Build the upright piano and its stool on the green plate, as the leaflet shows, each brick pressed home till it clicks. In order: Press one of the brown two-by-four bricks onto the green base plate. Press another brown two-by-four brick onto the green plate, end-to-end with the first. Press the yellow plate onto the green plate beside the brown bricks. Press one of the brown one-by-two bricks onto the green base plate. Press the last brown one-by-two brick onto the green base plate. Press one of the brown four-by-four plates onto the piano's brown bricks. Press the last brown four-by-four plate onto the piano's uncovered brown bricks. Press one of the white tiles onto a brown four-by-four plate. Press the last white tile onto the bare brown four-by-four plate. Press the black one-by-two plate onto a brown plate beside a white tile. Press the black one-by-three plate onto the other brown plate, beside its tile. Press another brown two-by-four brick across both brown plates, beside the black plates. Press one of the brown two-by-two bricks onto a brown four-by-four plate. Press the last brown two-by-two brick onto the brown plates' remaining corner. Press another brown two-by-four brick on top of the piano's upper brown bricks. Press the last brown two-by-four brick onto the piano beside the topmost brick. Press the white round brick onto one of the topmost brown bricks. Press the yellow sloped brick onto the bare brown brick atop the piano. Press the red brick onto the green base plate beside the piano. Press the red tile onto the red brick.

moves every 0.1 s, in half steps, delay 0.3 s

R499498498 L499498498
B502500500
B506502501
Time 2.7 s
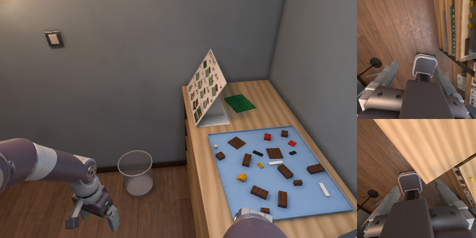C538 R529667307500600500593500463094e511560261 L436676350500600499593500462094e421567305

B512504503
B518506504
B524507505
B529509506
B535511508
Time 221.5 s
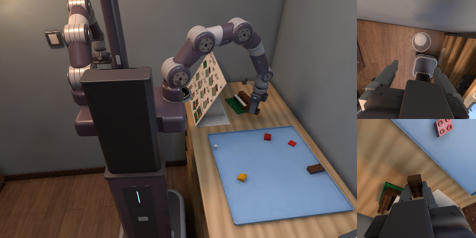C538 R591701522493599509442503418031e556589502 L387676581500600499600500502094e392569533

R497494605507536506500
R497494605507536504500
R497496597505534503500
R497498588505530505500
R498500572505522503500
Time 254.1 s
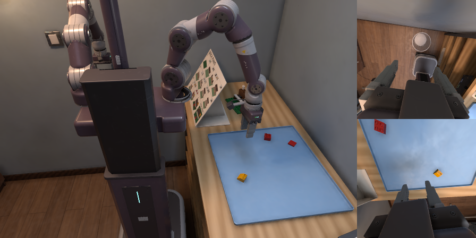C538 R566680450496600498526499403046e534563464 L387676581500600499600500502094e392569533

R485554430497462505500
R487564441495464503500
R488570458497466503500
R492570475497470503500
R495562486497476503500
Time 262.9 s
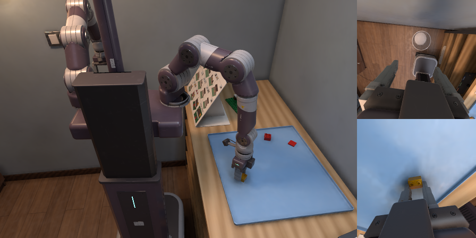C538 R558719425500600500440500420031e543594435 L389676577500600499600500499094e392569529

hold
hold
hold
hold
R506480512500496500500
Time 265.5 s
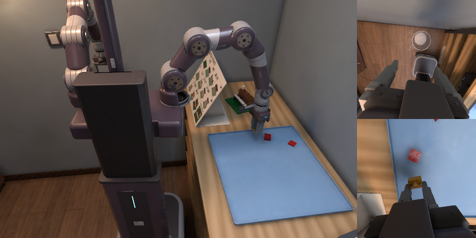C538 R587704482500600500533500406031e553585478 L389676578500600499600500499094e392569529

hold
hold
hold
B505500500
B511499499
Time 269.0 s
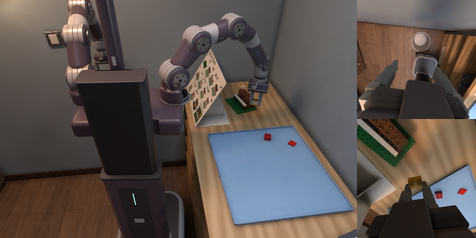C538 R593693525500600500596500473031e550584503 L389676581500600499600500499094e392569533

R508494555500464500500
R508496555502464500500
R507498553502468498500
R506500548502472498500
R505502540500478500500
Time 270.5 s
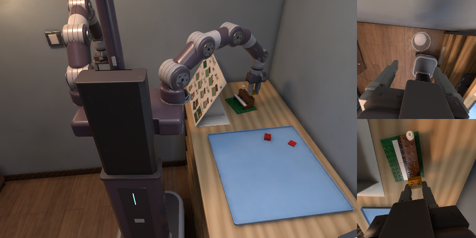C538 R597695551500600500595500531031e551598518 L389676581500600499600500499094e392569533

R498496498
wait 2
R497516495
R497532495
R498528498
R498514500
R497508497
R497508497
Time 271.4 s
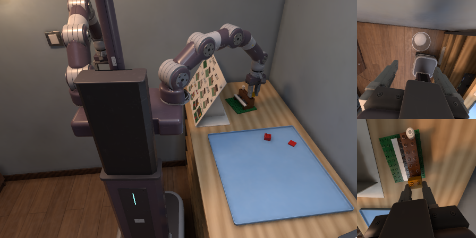C538 R597699551499600500595501531031e552600518 L389676581500600499600500499094e392569533

R497514497
R497518497
hold
hold
R497506497
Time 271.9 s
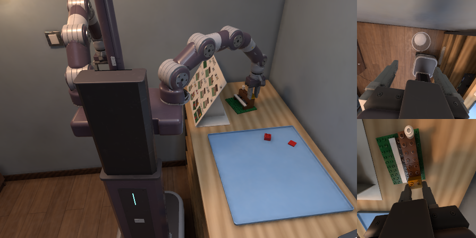C538 R597701551500600501595500531031e553602518 L389676581500600499600500499094e392569533

R497494497
R497490497
R498490500
hold
hold
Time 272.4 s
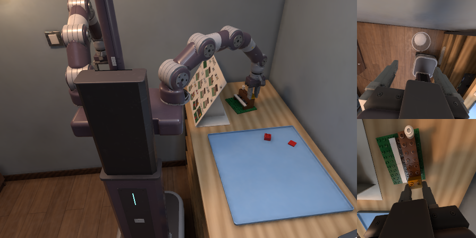C538 R597701551500600500595500531031e552602518 L390676581500600499600500499094e392569533

R498502498
R498508498
R498510498
R498510498
R497512497
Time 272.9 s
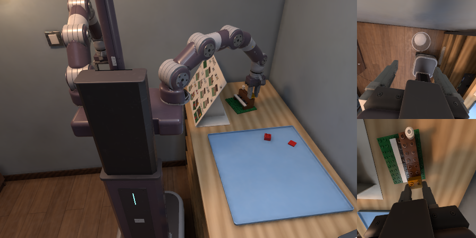C538 R597701551500600500595500531031e552601518 L389676581500600499600500499094e392569533

R497516497
R497514497
hold
hold
R497504497
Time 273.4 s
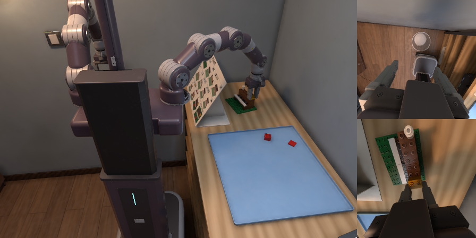C538 R597702551500600501595500531031e553603519 L389676581500600499600500499094e392569533

R497498497500500500510
R497496495500500500509
hold
hold
R498492498
R499474494500498500500
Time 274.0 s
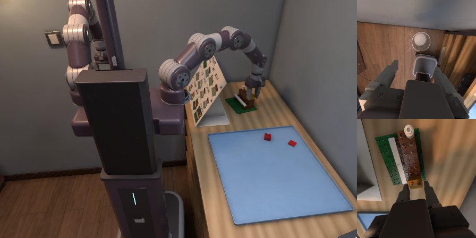C538 R597702551500600500595500531040e552602518 L390676581500600499600500499094e392569533

R500456482500494500500
R503458449500484500500
R506470419500474500500
R506488409500468500500
R508502410500466500504
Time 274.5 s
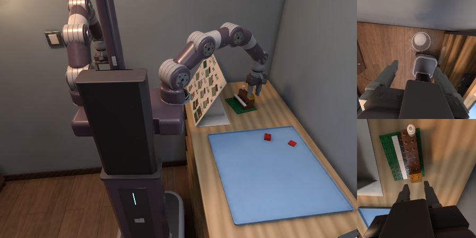C538 R598696548500600501594500535040e552598517 L390676581500600499600500499094e392569533

R507510413500464500500
R505512421498466500500
R506514428498466500500
R506516430498466500500
R506516428498466500500
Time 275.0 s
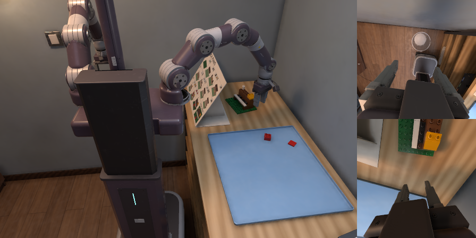C538 R600695525500600501578499562044e554590504 L390676581500600499600500499094e392569533

R504520425500464500503
R505522423500464500500
R507524422498468498500
R506526426498470498500
R505526431498474500500
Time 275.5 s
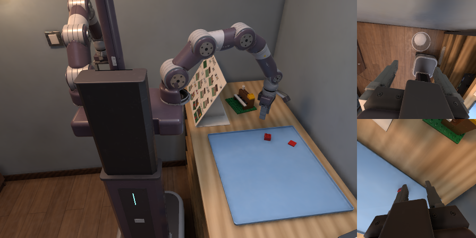C538 R602701505499600501554500584047e558591493 L389676581500600499600500499094e392569533

R504524446500480500500
R503522460500486498500
R502520474498490498500
R499516485
R499508494
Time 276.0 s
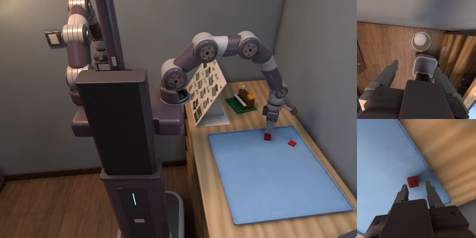C538 R605708488499600501532500595047e561596483 L390676581500600499600500499094e392569533

R498500498500500500500
hold
R498498500
hold
hold
hold
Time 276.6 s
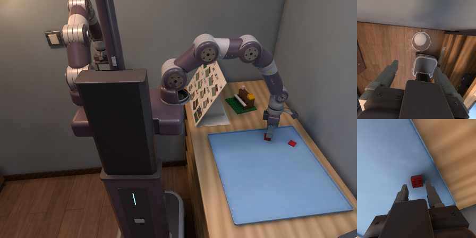C538 R605712485500600500528500596047e562599481 L389676581500600499600500499094e392569533

R498498500
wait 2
R502514498
R507528497
R505532497
R500528498
R497514497
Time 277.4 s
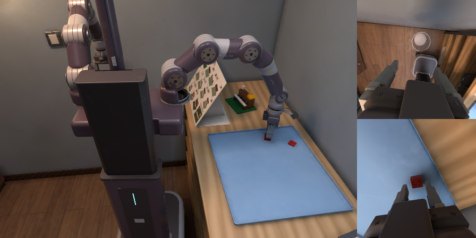C538 R605713485500600500528500596047e563601481 L389676581500600499600500499094e392569533

hold
hold
R498498500500500500460
R500500500500500500460
R498498498500500500470
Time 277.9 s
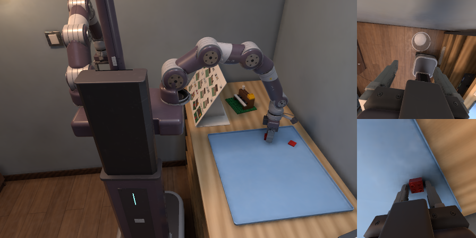C538 R606719485500600500528500596047e564606481 L390676581500600499600500499094e392569533

hold
hold
R498498500
hold
hold
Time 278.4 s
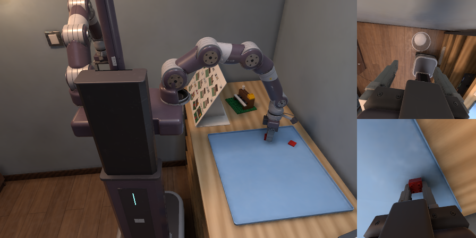C538 R606719485500600500528500596031e564606481 L390676581500600499600500499094e392569533

R493480511500498500500
R488460526500494500500
R477452548500488500500
R468454571500484500500
R465458582502482500500
R464464586502480502500
R461466590502478502500
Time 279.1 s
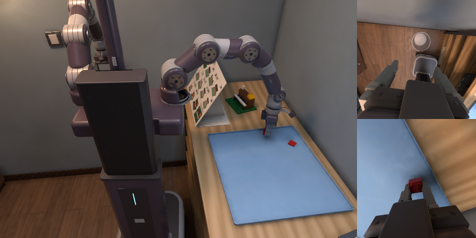C538 R603712491500600500524500597031e562599485 L390676581500600499600500499094e392569533

R461468590502478500500
R461470590502476500500
R461470590502474500500
R461472590502474502500
R461474590500476502500
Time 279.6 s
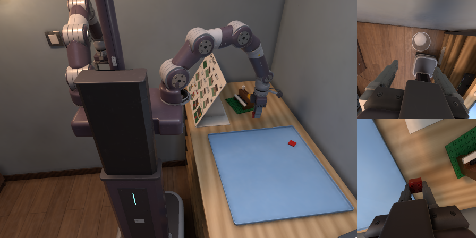C538 R593703515500600499505501600031e554590499 L390676581500600499600500499094e392569533

R461476592500478500500
R461478590502480500500
R466480580502482500500
R470486569502486502500
R477490556502490500500
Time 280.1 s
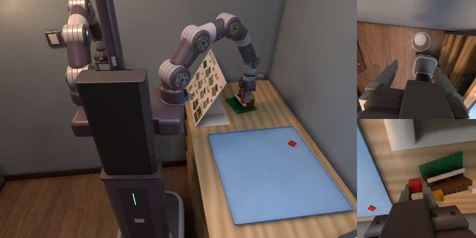C538 R583696540500600499482501598031e545586513 L390676581500600499600500499094e392569533

R481498541502492500500
R486504526502494500500
R493508513
R497506505
R498500502
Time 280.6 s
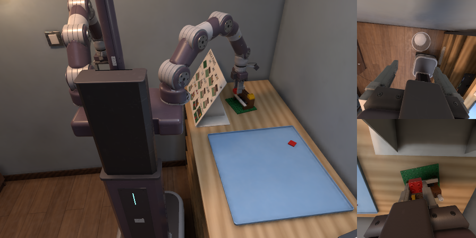C538 R576693557500600499470501595031e540588522 L389676581500600499600500499094e392569532

hold
hold
hold
hold
hold
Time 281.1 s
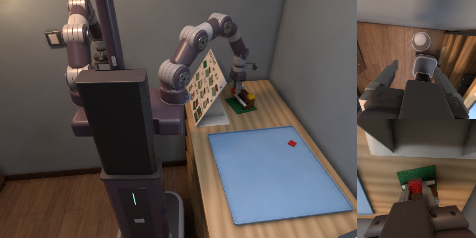C538 R575695559499600500469500595031e540589524 L389676581500600499600500499094e392569532

R498496498
hold
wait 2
R498518498
R498540498
R500560498
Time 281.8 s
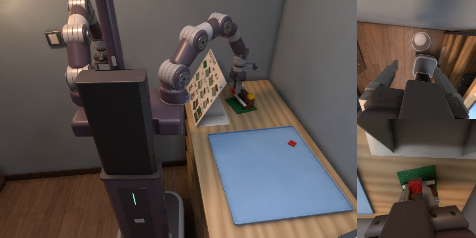C538 R575695559499600500469500595031e540589524 L389676581500600499600500499094e392569532

R500570500
R498564500
R498550500
R498528498
R498514498
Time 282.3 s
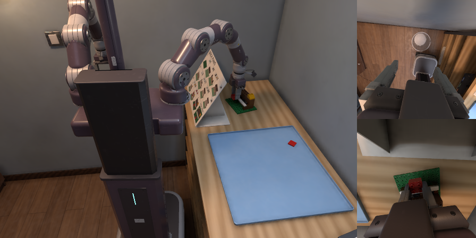C538 R575707559499600499469500595031e543598526 L389676581500600499600500499094e392569532

hold
hold
hold
hold
R498500500
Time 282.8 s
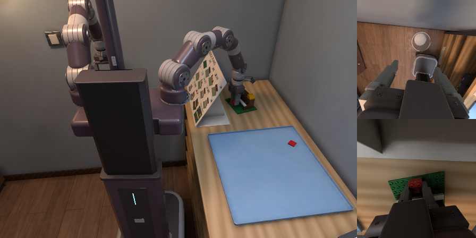C538 R575715560499600500469500595031e544605527 L389676581500600499600500499094e392569532

R498504500498500500500
R498508500
R498508498
R498508498
R498508498502500498500
R498512498
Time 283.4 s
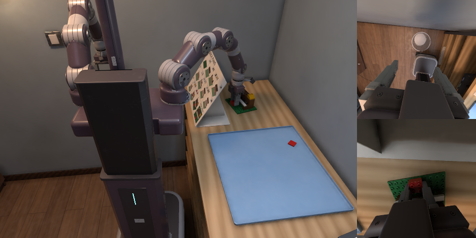C538 R575717560499600499469501595031e544606528 L389676581500600499600500499094e392569532

R498516498
hold
R498512498
hold
hold
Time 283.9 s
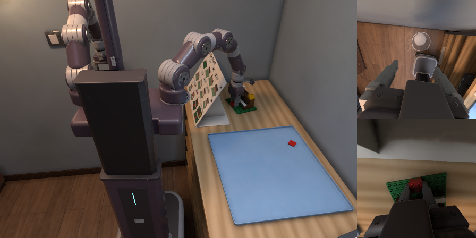C538 R575718560500600500469500595031e544608528 L389676581500600499600500499094e392569533

R498504498
R498498498500500500510
R498498498500500500509
R498492498
R499470496500502500500
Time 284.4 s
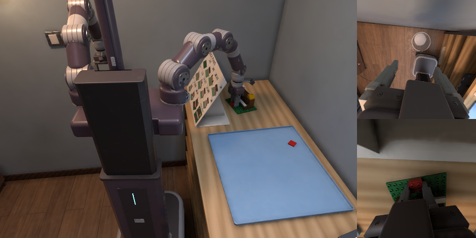C538 R575718560500600500469500595031e544608528 L389676581500600499600500499094e392569533

R499448494500508500500
R502438490500520500500
R508434483502530498500
R516440473502536498500
R523448462500538500505
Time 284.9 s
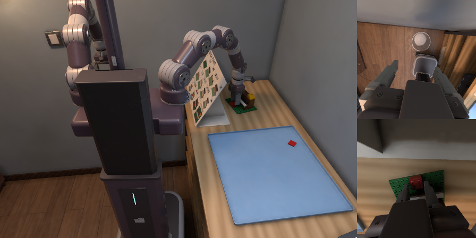C538 R576713559500600500472500596040e543603527 L389676581500600499600500499094e392569532

R526462457500538500500
R529470453500538500500
R529480451502536500500
R529486453502536500500
R527488453500538498500
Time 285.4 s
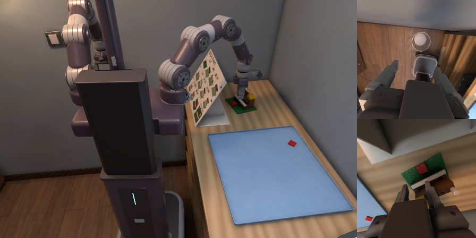C538 R581698552501600501504499600045e544590520 L389676581500600499600500499094e392569533

R527490455500538498500
R526494457502536500500
R526496457502536500500
R524498456500538500500
R524500458500538500500
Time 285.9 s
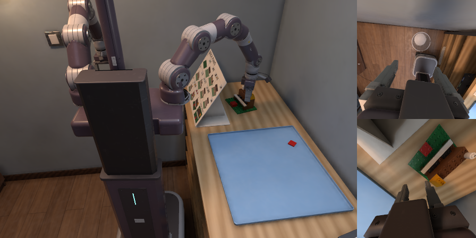C538 R589695539502600503539497592045e547587511 L389676581500600499600500499094e392569533

R524500458502538498500
R524500458502538498500
R523502460502536500500
R523502462502536500500
R523502462502536498500
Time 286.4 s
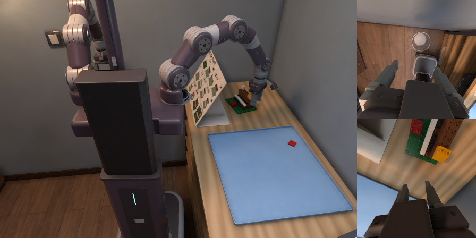C538 R597695528503600504569495572045e552587504 L390676581500600499600500499094e392569533

R523502460502538498500
R523504460502536500500
R523504460504538501500
R523506460504538501500
R523506460502536500500
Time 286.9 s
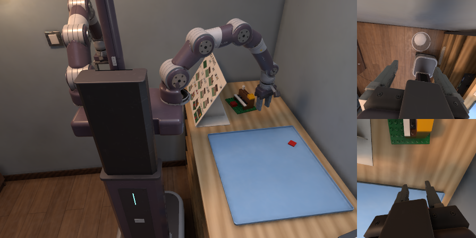C538 R603696518505600505590494544045e555589498 L390676581500600499600500499094e392569533

R524506458502536500500
R526506457502536498500
R526508457504538501500
R526508457504538501500
R527510455504536501500
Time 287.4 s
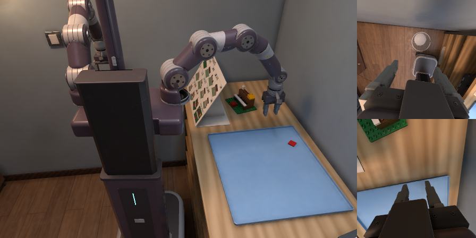C538 R611698507505600506599494509045e559592491 L390676581500600499600500499094e392569533

R529510453502536500500
R529512451502538500500
R530514449504538501500
R530516449504536499500
R530518449504534501500
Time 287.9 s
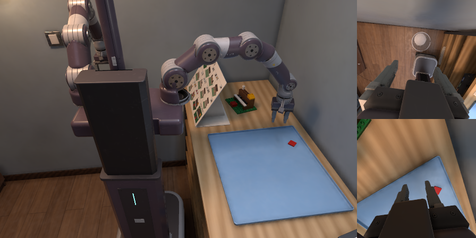C538 R619701495506600507596496474045e563598484 L389676581500600499600500499094e392569533

R529516453504532501500
R526516457502530500500
R520516467502522500500
R513514476502516498500
R508512483500510498500
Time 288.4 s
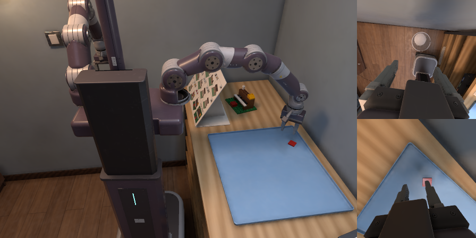C538 R627706482507599509582499443045e567608476 L389676581500600499600500499094e392569533

R502512490500506500500
hold
R500500498
hold
hold
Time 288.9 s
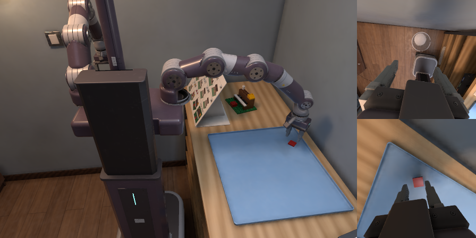C538 R631711476507599509573501432045e569615472 L389676581500600499600500499094e392569533

R500514498
R504530499
R502536498
R500530498
R498516500500500498500
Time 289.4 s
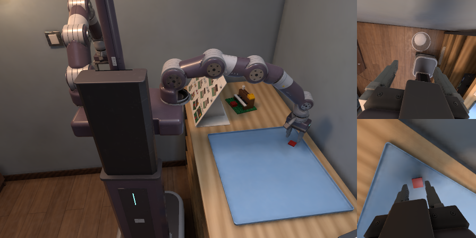C538 R631713476508599509573500432045e569617472 L389676581500600499600500499094e392569533

R498502500
hold
hold
R498498500500500500460
R498498500500500500460
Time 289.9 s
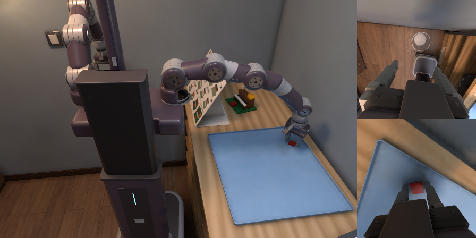C538 R632719476508599509573500432045e569624472 L390676581500600499600500499094e392569533

R498498498500500500460
R498498498500500500490
R498498500500500500490
R496498499500500500490
hold
